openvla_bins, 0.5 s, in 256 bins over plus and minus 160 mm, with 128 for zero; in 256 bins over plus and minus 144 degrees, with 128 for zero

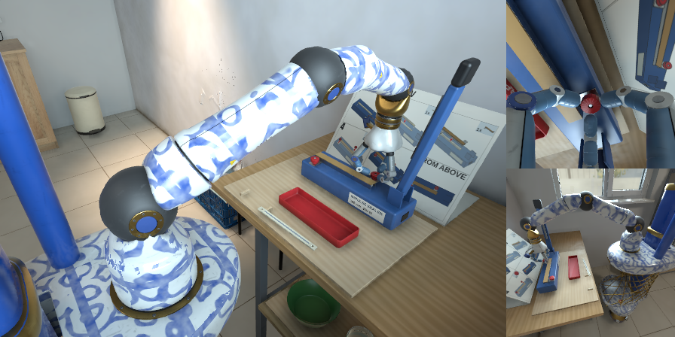R 329 18 915, 0 84 54, 95 16 -26, 29, tips 0 -23 132, 19 11 133, -19 11 133. Base. Camera 1355, -1 -84 -54

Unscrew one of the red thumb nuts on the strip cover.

128 129 129 128 176 158 51 128 128 128 128 128 128 128 128 128 128 128 128
